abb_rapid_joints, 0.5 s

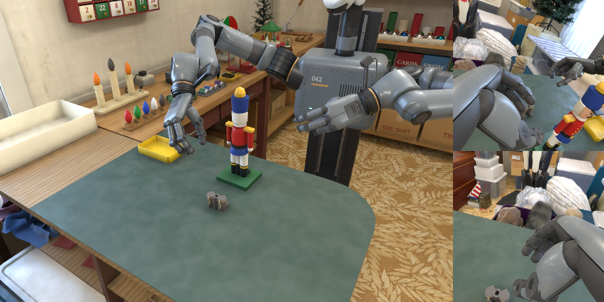R joints 122 93 -118 110 104 -36 57, 633 -267 187, 8 50 -86, 99 -17 -1, 37, tips 17 20 123, 26 73 124, 6 73 125, -13 40 67. L joints 79 80 -66 114 -58 28 -133, 492 -20 245, -20 -82 -53, -97 24 -1, 36, tips 17 -20 123, 26 -73 125, 6 -73 124, -13 -41 66. Torso joints 485. Camera 1259 127 604, -77 -38 -51, -43 90 -1
T_ROB_R: MoveAbsJ [121.9,92.9,-117.6,110.2,103.7,-36.0,56.8], vmax, fine, tool0;
T_ROB_R: g_MoveTo 36.6;
T_ROB_R: Set_thumb [16.9,20.2,123.2];
T_ROB_R: Set_index [25.9,73.3,124.5];
T_ROB_R: Set_middle [5.6,73.2,124.6];
T_ROB_R: Set_ring [-13.1,40.2,66.9];
T_ROB_L: MoveAbsJ [78.9,80.2,-66.2,114.4,-58.1,27.9,-133.2], vmax, fine, tool0;
T_ROB_L: g_MoveTo 36.2;
T_ROB_L: Set_thumb [16.6,-20.5,123.5];
T_ROB_L: Set_index [25.9,-73.1,124.7];
T_ROB_L: Set_middle [5.6,-73.2,124.5];
T_ROB_L: Set_ring [-13.1,-40.5,66.5];
Set_torso [485.4];

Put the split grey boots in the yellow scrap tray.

T_ROB_R: MoveAbsJ [109.0,89.2,-119.1,110.0,109.8,-17.4,48.7], vmax, fine, tool0;
T_ROB_R: Set_thumb [17.0,20.7,123.3];
T_ROB_R: Set_index [26.0,72.5,124.0];
T_ROB_R: Set_middle [5.6,72.8,124.1];
T_ROB_R: Set_ring [-13.2,40.5,66.6];
T_ROB_L: g_MoveTo 36.0;
T_ROB_L: Set_thumb [16.6,-20.0,123.5];
T_ROB_L: Set_index [25.9,-72.6,124.7];
T_ROB_L: Set_middle [5.6,-72.8,124.5];
T_ROB_L: Set_ring [-13.4,-40.6,65.9];
